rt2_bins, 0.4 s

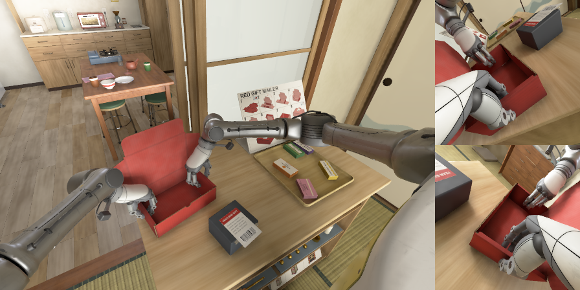R 645 -29 52, 3 -16 -99, -12 98 -17, 22, tips 16 34 133, 26 72 135, 7 73 135, -11 44 68. L 623 210 39, 0 0 -100, -8 100 0, 4, tips 17 -40 134, 25 -61 135, 6 -60 134, -11 -47 60. Base. Camera 130 242 667, 66 -44 -60, -54 -84 1

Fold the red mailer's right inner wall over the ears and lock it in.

0 128 128 127 127 129 128 215 128 129 128 128 128 128 128 127 128 128 128 128 128 128 128 128 128 128 254 128 128 128 128 128 128 128 128 128 128 128 128 128 128 128
